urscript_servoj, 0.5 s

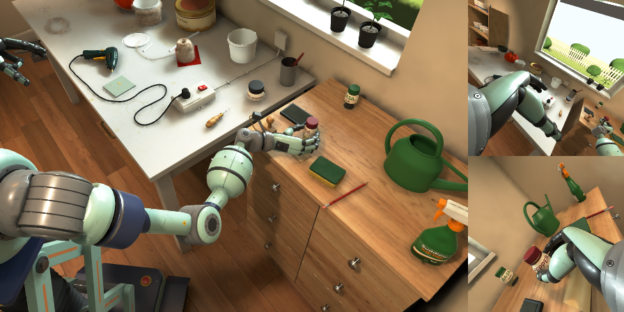R joints 19 33 0 67 -48 -65 168, 568 -699 881, 76 -61 -22, -63 -78 0, 37, tips 14 19 125, 21 71 126, 4 72 125, -13 68 121. L joints 64 38 -41 142 52 -83 111, 434 15 1191, 11 -82 -56, -99 -11 -2, 96, tips 15 10 124, 24 -99 125, 6 -103 125, -10 -40 66. Torso joints 415. Camera -203 -570 1708, 61 9 -78, 12 -99 -3
servoj([0.3401, 0.5714, 0.0018, 1.1757, -0.8419, -1.1319, 2.9279]) # right
rq_move(156) # right
set_thumb([0.014, 0.019, 0.125]) # right
set_index([0.021, 0.071, 0.126]) # right
set_middle([0.004, 0.072, 0.125]) # right
set_ring([-0.013, 0.068, 0.121]) # right
servoj([1.1217, 0.6660, -0.7156, 2.4849, 0.9057, -1.4402, 1.9378]) # left
rq_move(0) # left
set_thumb([0.015, 0.010, 0.124]) # left
set_index([0.024, -0.099, 0.125]) # left
set_middle([0.006, -0.103, 0.125]) # left
set_ring([-0.010, -0.040, 0.066]) # left
set_torso([0.415])

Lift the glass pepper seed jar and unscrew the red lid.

servoj([0.0701, 0.6352, 0.1380, 1.7082, -0.5890, -1.1040, 2.6206]) # right
rq_move(196) # right
set_thumb([0.016, 0.037, 0.121]) # right
set_index([0.020, 0.060, 0.122]) # right
set_middle([0.004, 0.069, 0.124]) # right
set_ring([-0.012, 0.066, 0.121]) # right
servoj([1.1979, 0.6240, -0.8570, 2.4300, 0.9442, -1.4761, 1.7014]) # left
rq_move(80) # left
set_thumb([0.015, -0.005, 0.125]) # left
set_index([0.024, -0.085, 0.126]) # left
set_middle([0.006, -0.088, 0.125]) # left
